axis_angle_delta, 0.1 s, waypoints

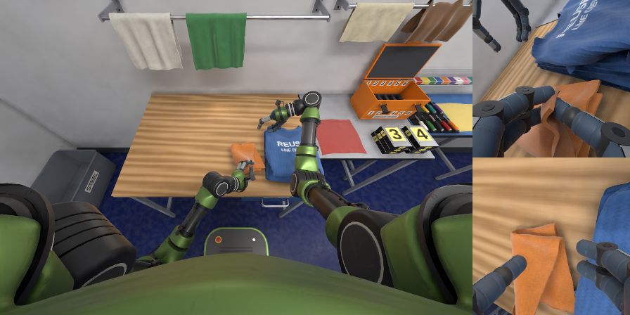R 634 -150 971, 8 47 -88, 17 -88 -45, 49, tips 0 -34 145, 12 33 146, -12 33 146. L 436 -69 937, 80 -48 -35, -57 -46 -68, 0, tips 0 4 141, 12 -5 144, -12 -7 144. Base. Head 0 60. Camera 100 -1 1598, 50 0 -87, 0 -100 0

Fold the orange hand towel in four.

right position: 0.0 0.0 0.0; gripper: 5.0; thumb: 0.0 -0.1 0.0; index: 0.0 0.0 0.0; middle: 0.0 0.0 0.0
left position: -0.1 2.1 1.1; rotation: -1.00 0.00 0.00 8.0; thumb: 0.0 -2.3 -1.5; index: 0.0 1.9 -1.1; middle: 0.0 2.0 -1.1
base: 0.0 0.0 0.0
head: 0.8 -0.4
